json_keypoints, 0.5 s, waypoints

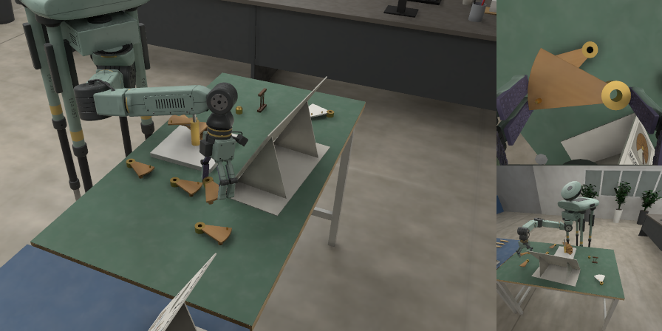R 825 -2 141, 10 -19 -98, -99 7 -12, 104. Base. Camera 1691 -551 947, -65 49 -58, 60 80 1
{"arm": {"points": [812.0, 20.4, 258.0, 886.0, -6.7, 148.3, 763.1, 1.9, 133.5]}, "base": [0.0, 0.0, 0.000]}

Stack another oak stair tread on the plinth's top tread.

{"arm": {"points": [689.9, 33.2, 309.4, 719.9, -19.7, 191.5, 639.0, 59.2, 189.7]}}
